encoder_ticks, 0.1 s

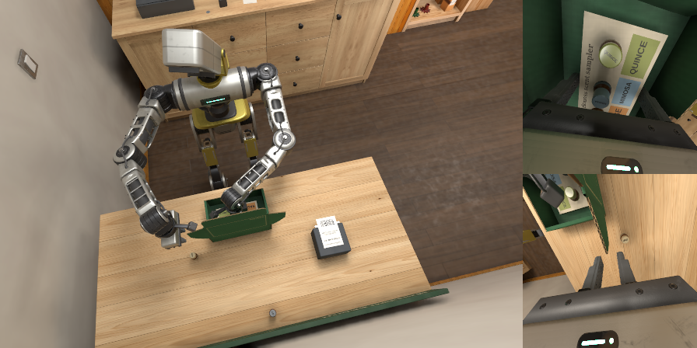R joints 98 23 -81 46 -89 102 -64, 593 -214 187, 0 7 -100, 100 -2 0, 26. L joints 81 3 -86 61 80 -88 -33, 515 -17 19, 0 0 -100, -100 1 0, 103. Torso joints 379. Base. Camera 873 43 1132, -43 6 -90, 23 97 -4
3166,2314,1126,2577,1036,3212,1316,26,2971,2079,1068,2740,2964,1042,1675,103,379,0,0,2048

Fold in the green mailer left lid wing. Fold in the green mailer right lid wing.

3166,2314,1126,2578,1037,3212,1316,26,2986,2081,1078,2747,2971,1025,1679,110,379,0,0,2048
